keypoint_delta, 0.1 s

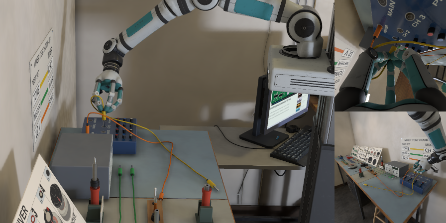R -190 715 1826, -7 67 -74, 88 -31 -36, 9, tips 0 -12 144, 11 -3 143, 8 10 144, -6 11 145, -13 -7 144. Camera 853, 2 36 93, 100 -5 0

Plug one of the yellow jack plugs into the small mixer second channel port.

R500504500507498498492503504t500501499i498501499m498498499r501496498l502503498
